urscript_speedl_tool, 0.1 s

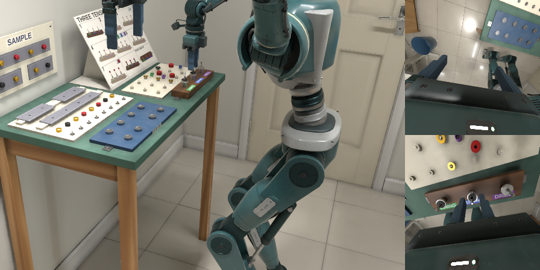R -8 526 1600, 0 100 0, 35 0 94, 31. L -155 261 969, 0 100 0, 32 0 95, 110. Base. Camera 1466, 2 45 89, 100 -5 0

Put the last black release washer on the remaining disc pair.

speedl(in_tool([0.150, 0.063, -0.038, 0.00, 0.00, 0.00]), a=5) # right
rq_move(183) # right
speedl(in_tool([0.000, 0.000, 0.000, 0.00, 0.00, 0.00]), a=5) # left
rq_move(0) # left
set_base([0.000, 0.000, 0.00])
